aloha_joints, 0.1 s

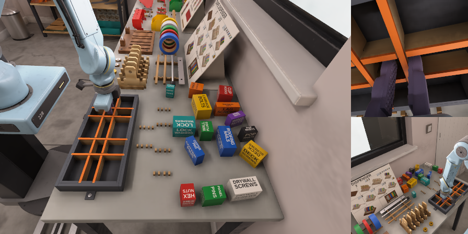R joints -5 36 -10 133 27 15 -36, 428 -18 34, 0 1 -100, 0 100 1, 15. Torso joints 517. Base. Camera 630 -509 510, 5 69 -73, 100 -2 6
[-0.094, 0.630, -0.179, 2.324, 0.464, 0.256, -0.631, 0.21, 0.517, 0.000, 0.000, 0.000]

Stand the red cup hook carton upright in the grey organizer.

[-0.130, 0.598, -0.214, 2.324, 0.438, 0.299, -0.619, 0.21, 0.517, 0.000, 0.000, 0.000]
